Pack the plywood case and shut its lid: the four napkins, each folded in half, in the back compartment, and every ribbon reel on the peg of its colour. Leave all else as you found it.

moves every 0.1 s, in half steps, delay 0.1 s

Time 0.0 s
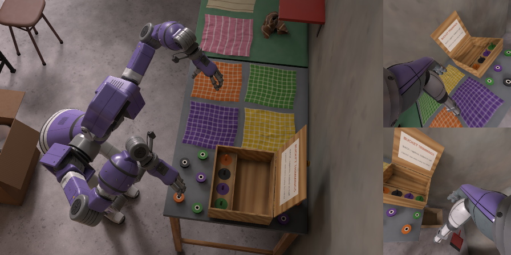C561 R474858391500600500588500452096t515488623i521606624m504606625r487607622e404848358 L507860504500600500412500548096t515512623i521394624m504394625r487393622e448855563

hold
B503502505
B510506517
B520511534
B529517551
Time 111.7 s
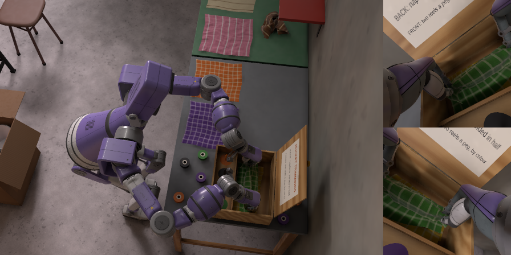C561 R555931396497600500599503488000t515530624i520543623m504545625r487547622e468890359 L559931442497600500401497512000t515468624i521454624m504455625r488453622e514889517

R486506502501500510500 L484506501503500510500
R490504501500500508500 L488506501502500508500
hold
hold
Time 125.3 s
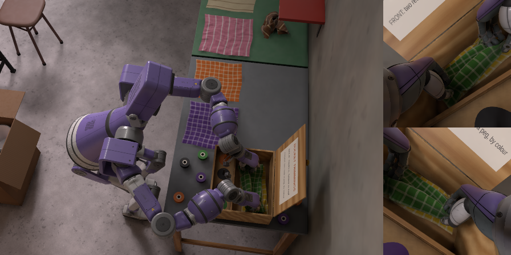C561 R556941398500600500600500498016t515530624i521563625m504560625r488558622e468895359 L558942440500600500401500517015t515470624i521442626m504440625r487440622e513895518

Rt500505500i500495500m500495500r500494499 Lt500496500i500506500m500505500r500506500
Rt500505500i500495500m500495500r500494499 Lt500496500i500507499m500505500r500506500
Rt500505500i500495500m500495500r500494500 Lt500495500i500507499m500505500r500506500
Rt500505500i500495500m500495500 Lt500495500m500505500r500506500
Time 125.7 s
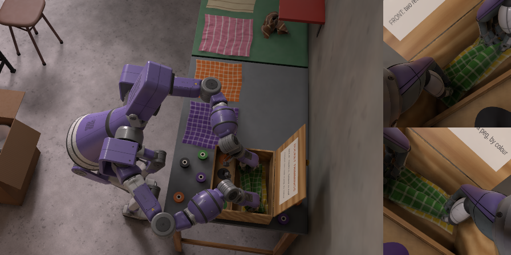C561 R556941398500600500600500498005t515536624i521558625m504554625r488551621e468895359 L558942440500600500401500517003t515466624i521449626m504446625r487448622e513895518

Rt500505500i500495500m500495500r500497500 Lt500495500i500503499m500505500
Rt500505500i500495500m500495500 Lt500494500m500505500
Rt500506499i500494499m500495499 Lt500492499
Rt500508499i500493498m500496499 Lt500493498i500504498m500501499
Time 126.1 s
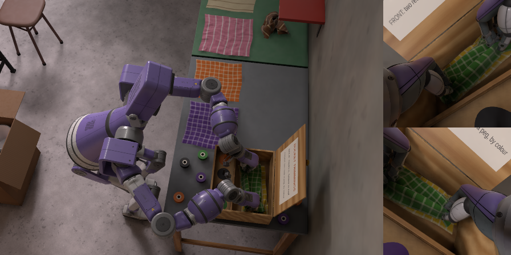C561 R556941398500600500600500498000t515538625i522554626m504550626r488547622e468895359 L558942440500600500401500517000t515464626i521451625m504451626r487452622e513895518

Rt500507498i499495498m500497498 Lt501488496i499507497m500503498
Rt501512496i499493497m500496497 Lt501485495i499508497
Rt501515495i498492497m500494497
Lm500503499
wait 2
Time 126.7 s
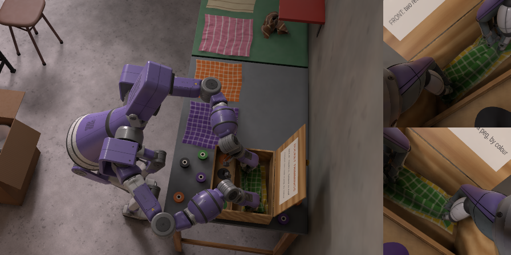C561 R556941398500600500600500498000t514538626i521553626m503550626r488547622e468895359 L558942440500600500401500517000t515463625i522451625m504453625r487453622e513895518

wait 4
R499494498 L500494500
R499488498 L502486499
R498478501 L502478499500502500500
R498472501 L502472499
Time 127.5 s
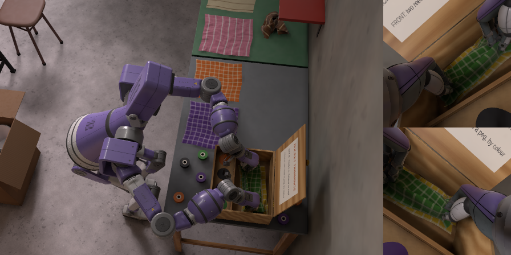C561 R556940398500600500600500498000t514538626i521553626m503550626r488547622e467895359 L558940440500600500401500517000t515463625i522451625m504453625r487453622e513894518

R500464500 L502464499
R499460498e499478498 L504458499
R498454501500502500500 L504454499
R498456499 L502454501
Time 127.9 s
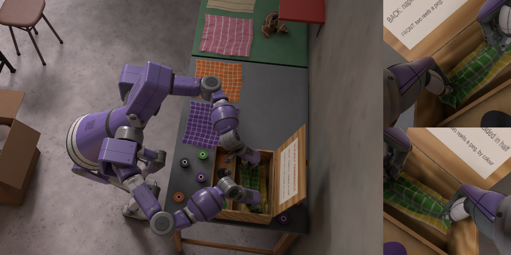C561 R556932398500600500600500498000t514538626i521553626m503550626r488547622e468892359 L559932440500600500402500517000t515463625i522451625m504453625r487453622e514891517

R498458501500502500500 L502454499
R499454498 L504456499
R500456500 L504456499e500470492
R498456499500502500500 L504456499
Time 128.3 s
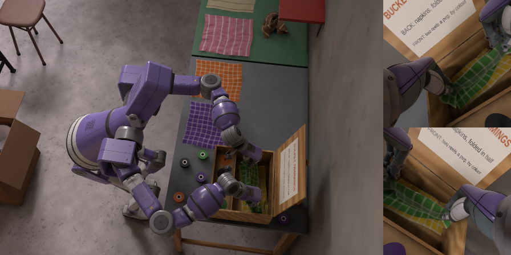C561 R556922398500600500600500496000t514538626i521553626m503550626r488547622e468888359 L559922440500600500402500517000t515463625i522451625m504453625r487453622e514886517

R498466501 L502464501
R499474498 L502476501
L502486499
R500496500
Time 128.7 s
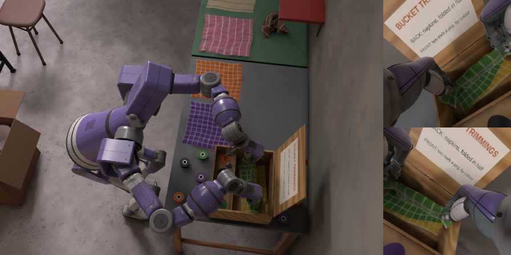C561 R555916398500600500600500496000t514538626i521553626m503550626r488547622e469886359 L560916440500600500402500517000t515463625i522451625m504453625r487453622e513881516

L500500500
R500500500
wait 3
R499502498
hold
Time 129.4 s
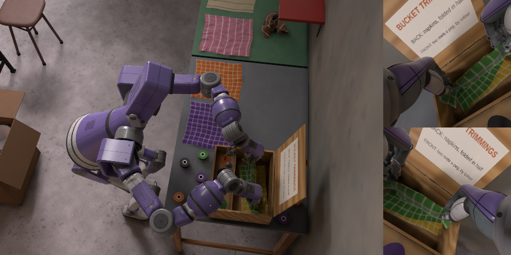C561 R555916398500600500600500496000t514538626i521553626m503550626r488547622e469885359 L560916440500600500402500517000t515463625i522451625m504453625r487453622e513881516

hold
hold
R500482500499500498500 L498482501499500498500
R498460501499502496500 L496460501499500496500
R494434502498502494500e498472501 L494434502500500494500
